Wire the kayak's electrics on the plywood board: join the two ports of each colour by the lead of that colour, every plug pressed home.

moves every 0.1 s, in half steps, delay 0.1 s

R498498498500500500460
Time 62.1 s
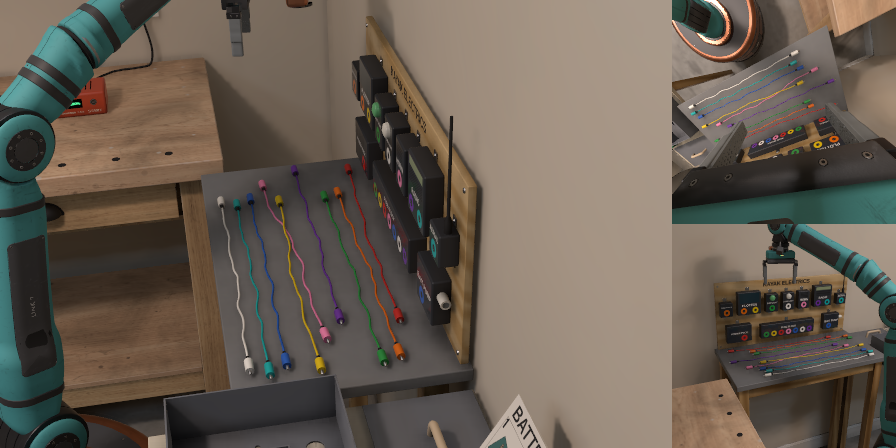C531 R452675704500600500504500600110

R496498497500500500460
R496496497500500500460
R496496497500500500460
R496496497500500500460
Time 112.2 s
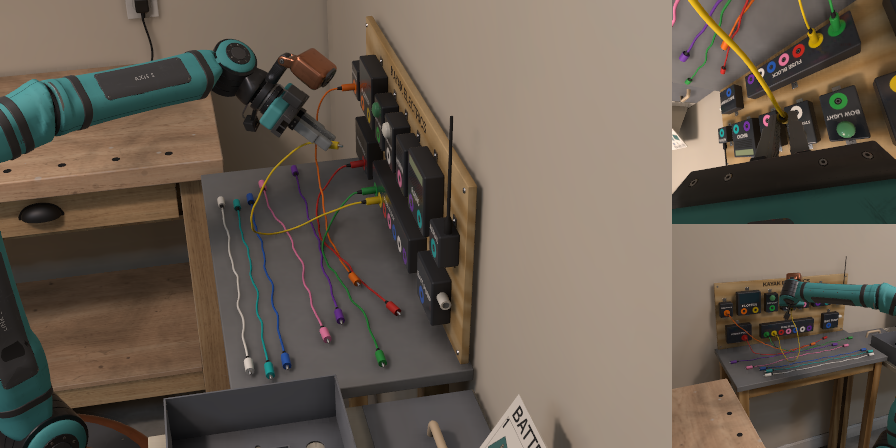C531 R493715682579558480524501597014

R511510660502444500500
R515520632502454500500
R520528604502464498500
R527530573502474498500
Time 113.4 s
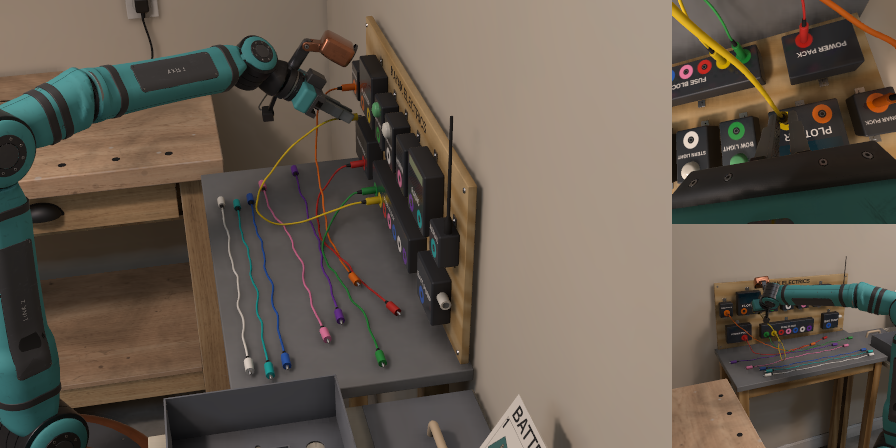C531 R502721718581557514483500599014

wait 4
R496494497
hold
hold
R502496498
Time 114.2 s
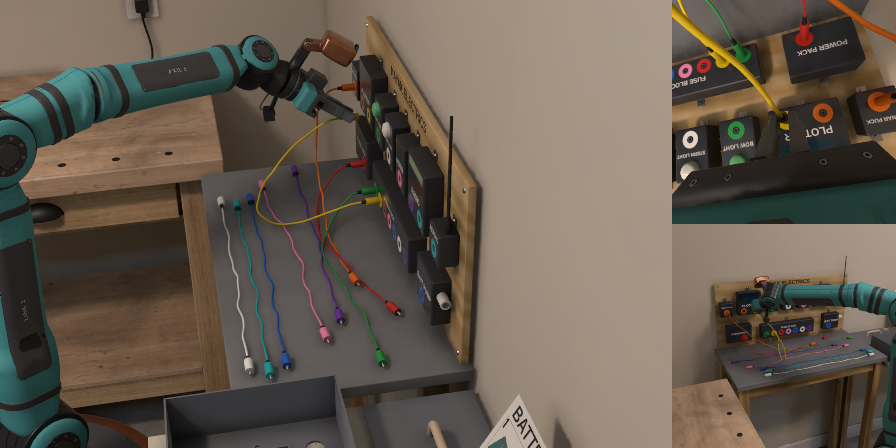C531 R502721718581557514483500599014

R508496499
R514496500
R516496501
R520496501
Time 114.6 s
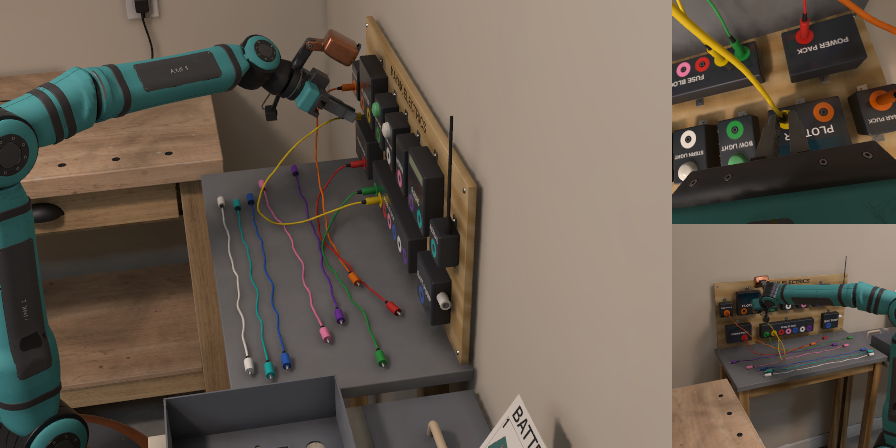C531 R504721718581557514483500599014

R522498502
R522500502500500498500
R520500501
R518500501
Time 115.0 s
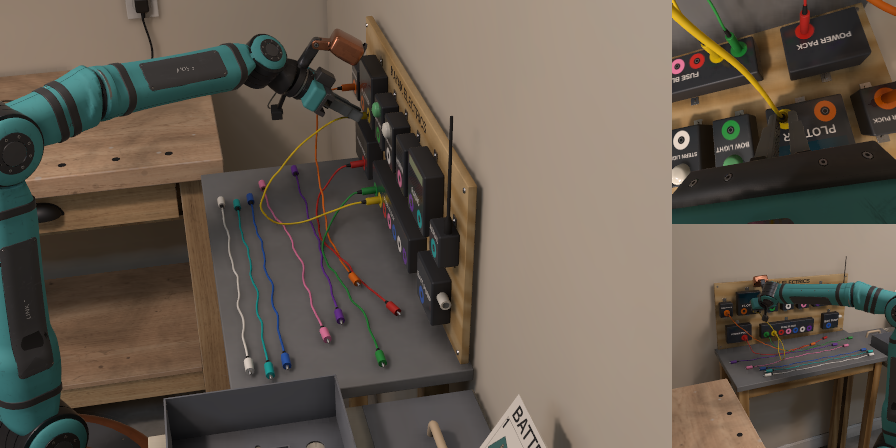C531 R507721719581558514483500599014

R518500501
hold
R510498500
R504498499
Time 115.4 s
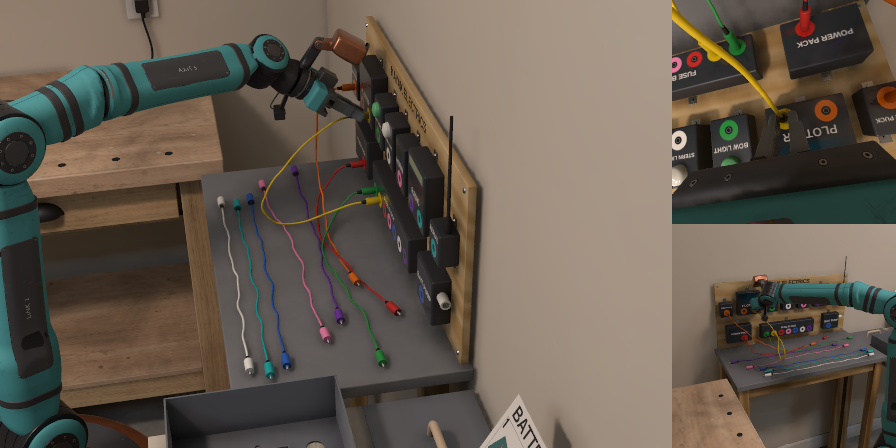C531 R508721719581557514483500599014

R496496497500500500500
hold
R494496497
hold
hold
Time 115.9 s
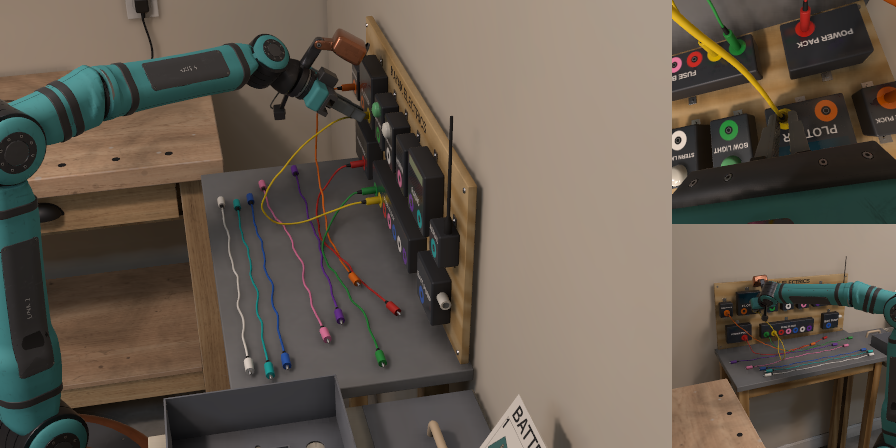C531 R508721719581558514483500598014

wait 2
R497496495500500502510
R496496497500500502509
hold
R498496498
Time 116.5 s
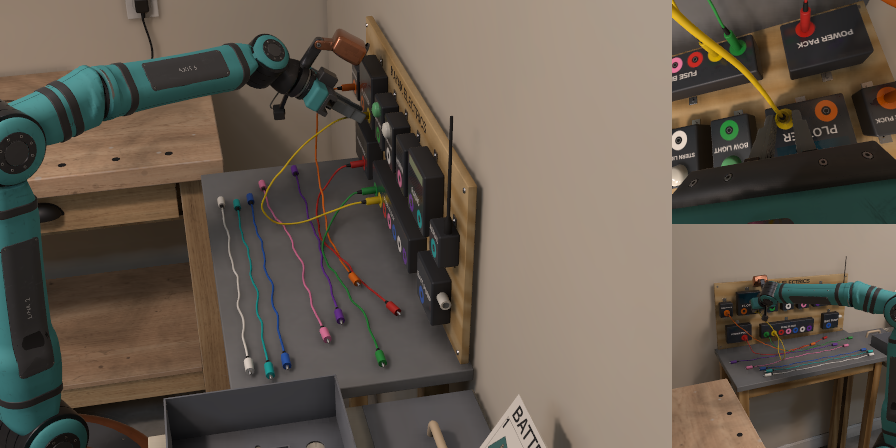C531 R507721719580558514483500598023

R494492497
R485486495
R472474485500502498500
R460464471500508498500
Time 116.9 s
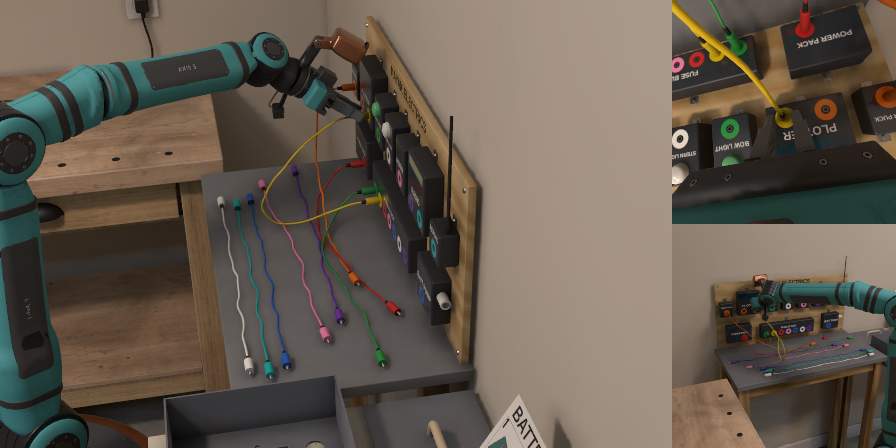C531 R507720719580558514483500599023

R460458445500516498497
R467460416500528500500
R484468382500542500500
R503480353500554500500
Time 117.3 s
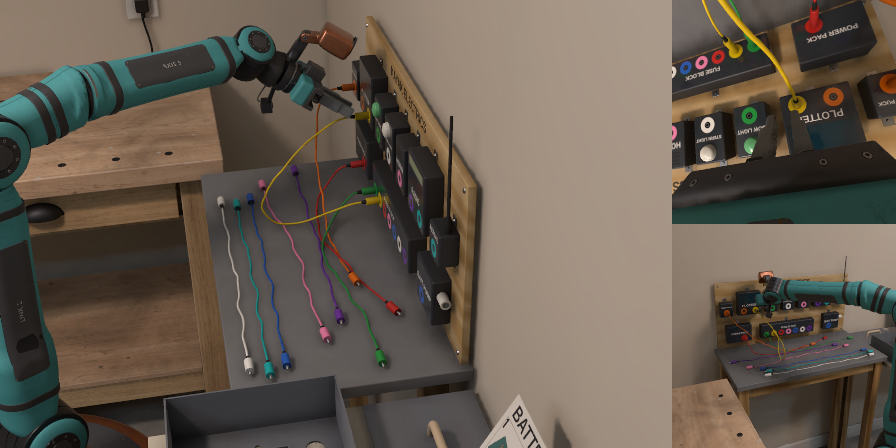C531 R501715711581558507491500600020

R519496329500564500500
R531512308500572500500
R535534295500580500500
R538558285498584500500
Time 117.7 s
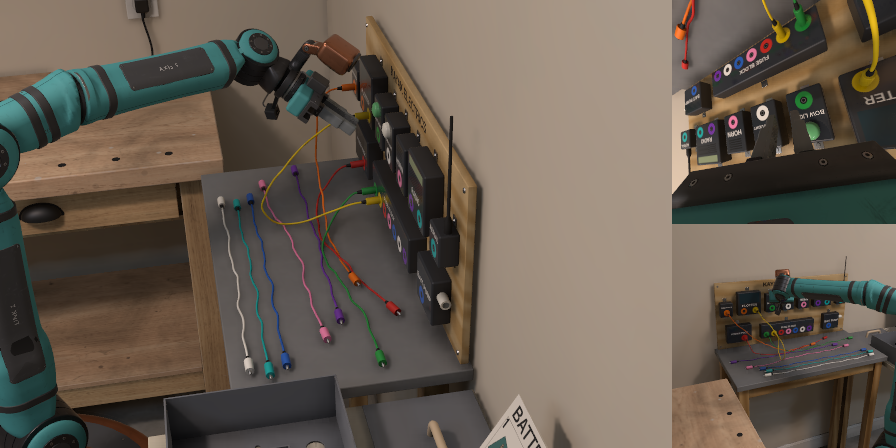C531 R504714687580558483522499598020

R537582283498584498500
R536604285496582499500
R533618295498578500500
R530626310498572500500
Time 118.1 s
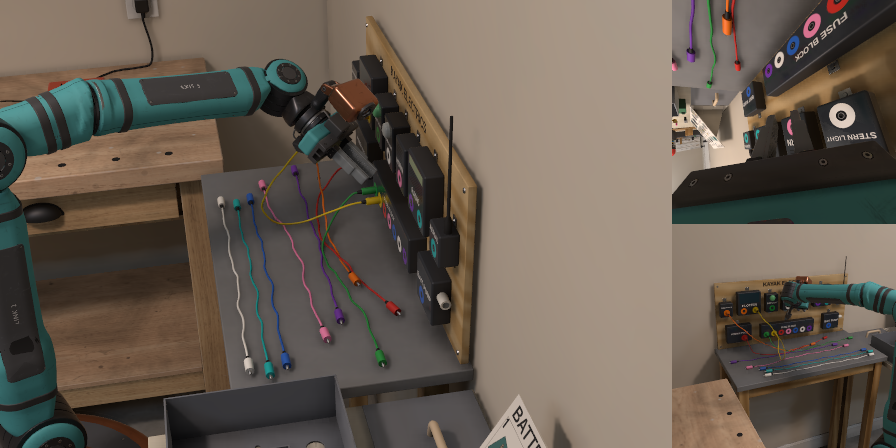C531 R510726656566558452559499581020

R529632332498564500500
R525634358498554500500
R520628390498540500500
R514614423498526500500
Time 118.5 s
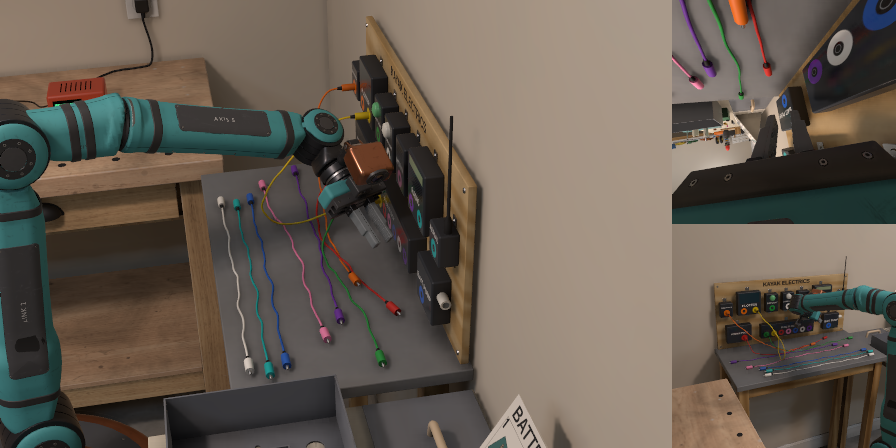C531 R515745632548558434581499558020

R508592453
R504570474
R502550488
R501534494
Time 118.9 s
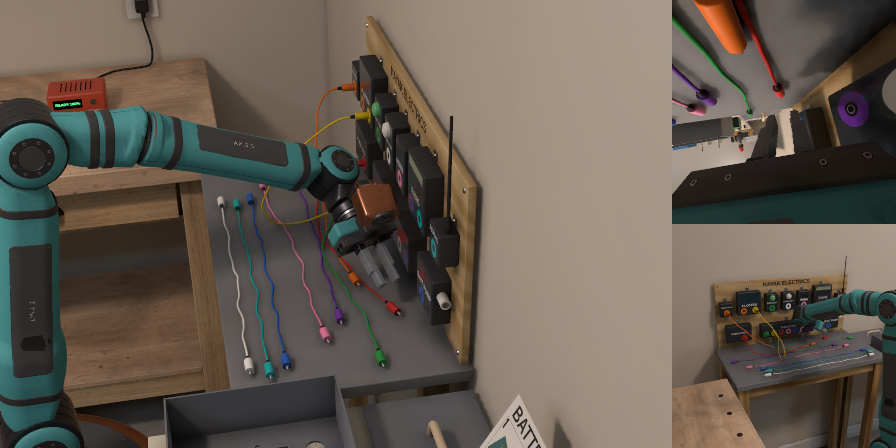C531 R517760624542557429586500551020

R499520496
hold
R498504498
hold
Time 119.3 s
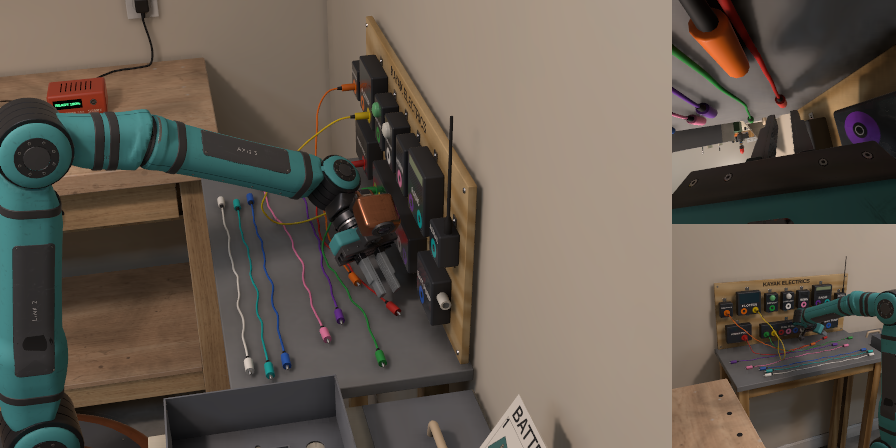C531 R517763624542557429586500551020

hold
hold
R501504494
R504510488
R506520485
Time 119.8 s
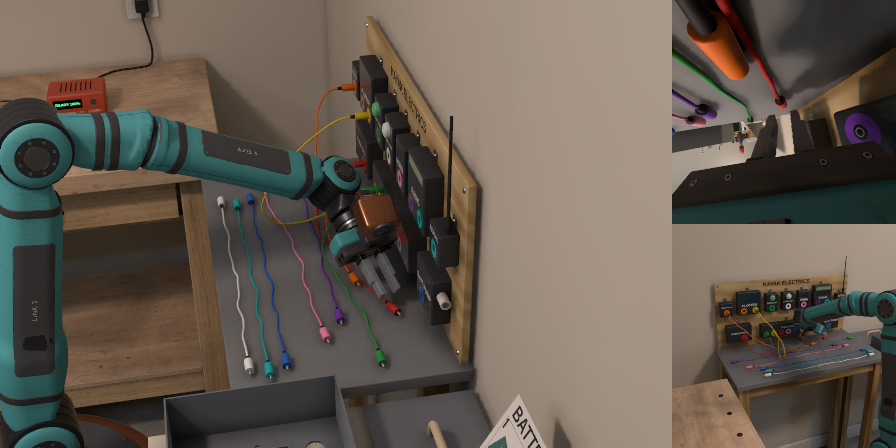C531 R517764624542557429586500551020

R507528483
R504528486
R502526490
hold
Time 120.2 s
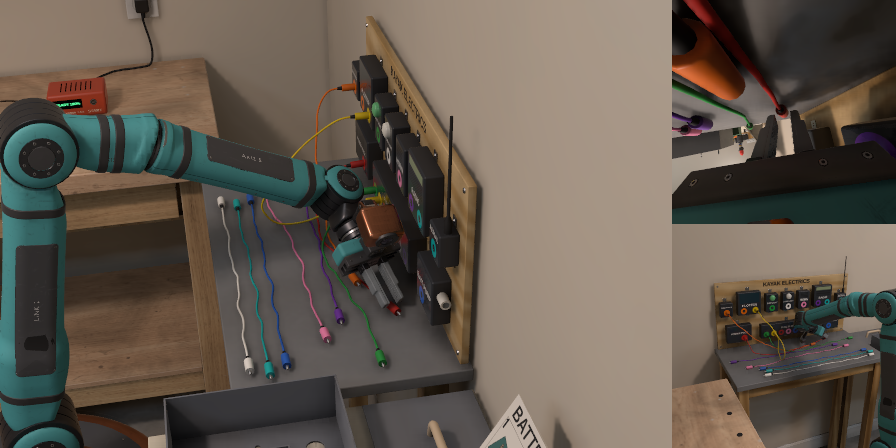C531 R518768622542557429586500551020

R498508498
hold
R498498500500500500481
hold
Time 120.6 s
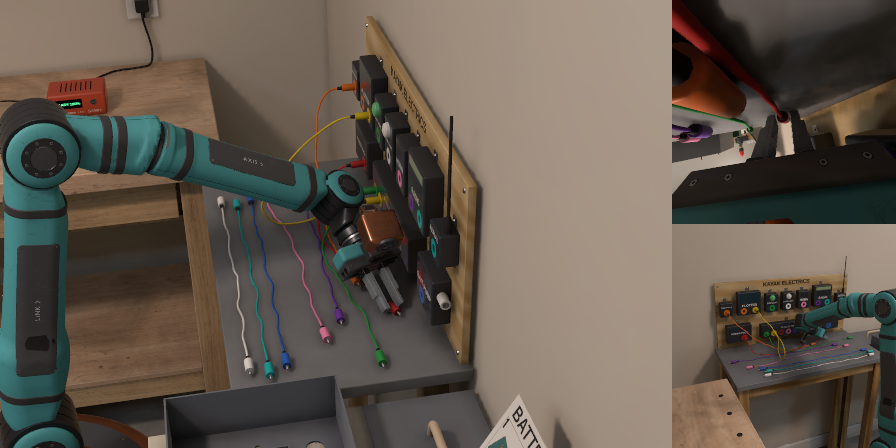C531 R518770621542557429586500551016

hold
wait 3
R490486496
R482470497
R467448507500492500500
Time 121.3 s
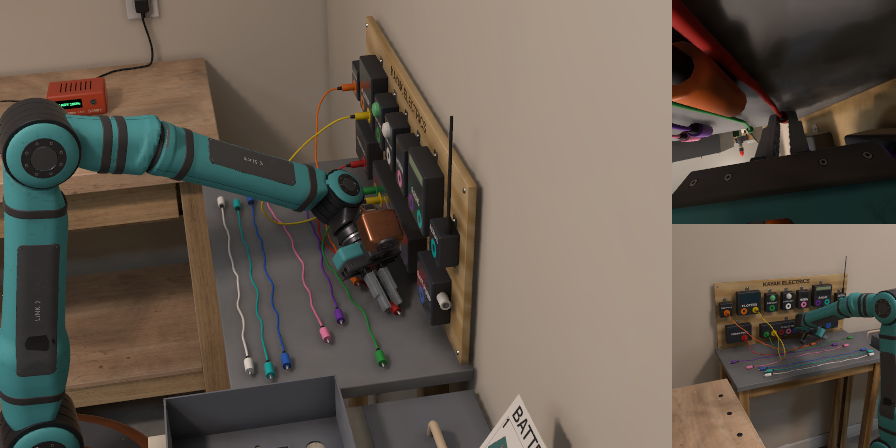C531 R518769621542557429586500551013

R455430525500482500500
R448424557500462500500
R447424591500444498500
R453440628500424498500
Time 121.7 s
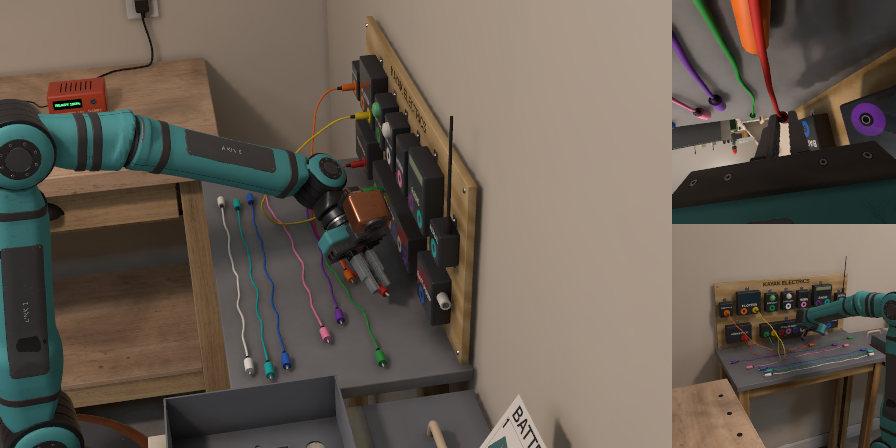C531 R512760626549557434580500559013

R459454655500410498500
R464470676498398498500
R466478687500392498500
R468490685500392498500
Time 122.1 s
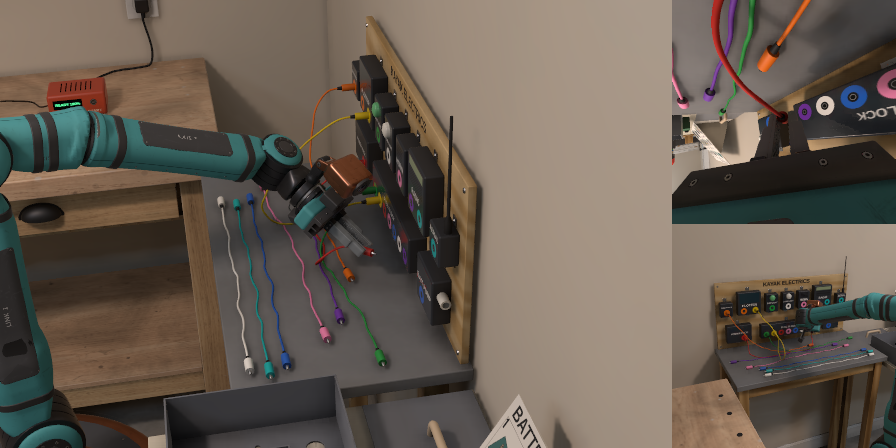C531 R506753648573556460548501588013

R474498676502398498500
R484508653503412496500
R496516627502428498500
R508518588502450498500
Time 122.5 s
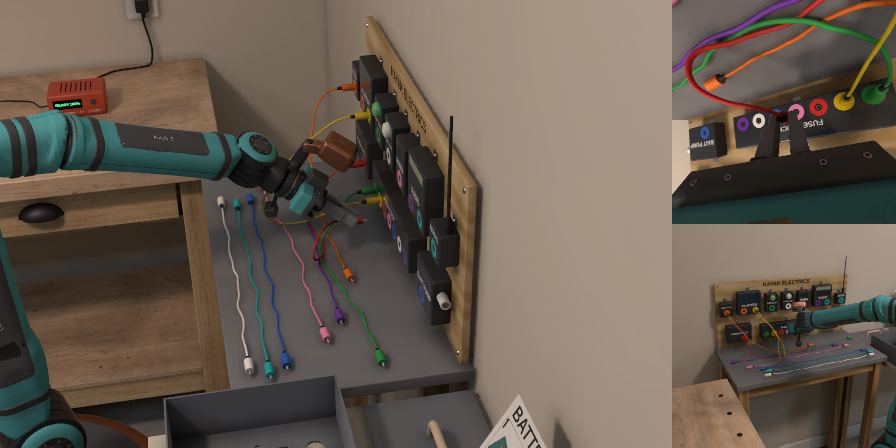C531 R503753673583555500500501600013

R520516554
R528510529
R528506513
R525502506
